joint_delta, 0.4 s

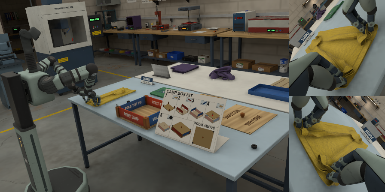R joints 106 26 44 115 21 34 -35, 483 -58 817, 3 13 -99, 93 35 7, 0, tips 13 30 106, 19 43 106, 2 43 106, -11 40 103. L joints 107 29 42 117 20 35 -37, 478 78 816, 3 -12 -99, -94 33 -7, 0, tips 12 -29 105, 14 -43 105, 4 -41 104, -11 -39 103. Torso joints 705. Base. Camera -592 -1926 1613, 62 71 -34, 72 -68 -10

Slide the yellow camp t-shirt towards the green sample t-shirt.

R512500503503514494512499t502527488i497485493m501491495r500499499 L512503502504510491507500t504474489i503514494m500504498r500500500 B500500500
